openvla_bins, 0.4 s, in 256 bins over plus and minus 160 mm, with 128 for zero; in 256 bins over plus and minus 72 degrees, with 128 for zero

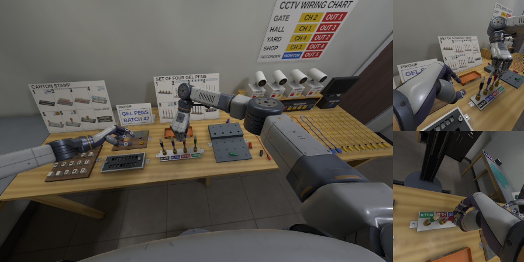R -63 34 659, 1 65 76, -39 70 -60, 3, tips 15 38 124, 23 57 126, 6 56 125, -10 40 60, -21 39 54. L -305 38 606, 72 36 59, -13 91 -40, 10, tips 15 -29 124, 15 -64 125, 7 -44 74, -10 -40 66, -21 -39 60. Base. Head -7 49. Camera 655, 0 -66 -75

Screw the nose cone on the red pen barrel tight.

129 128 128 128 180 188 0 128 129 128 128 127 127 128 127 128 128 129 126 128 129 127 128 128 128 128 128 128 27 128 128 128 128 128 128 128 128 128 128 128 128 128 128 128 128 128 128 128 128
